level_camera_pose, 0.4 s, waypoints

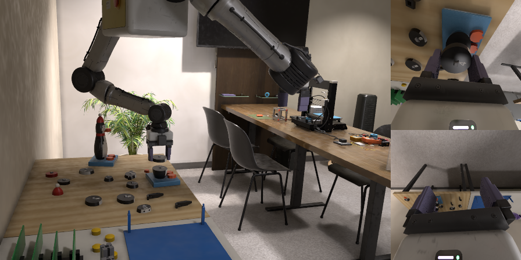R 358 187 1311, 0 100 0, 45 0 -89, 94. L -126 416 1374, 0 100 -1, 95 0 33, 57. Base. Camera 1323, 1 22 98, 100 -4 0
R590547578500600500545500411094 L468604594500600499595500533057 B500500500

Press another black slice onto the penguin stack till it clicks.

L469604595500600499593500538047
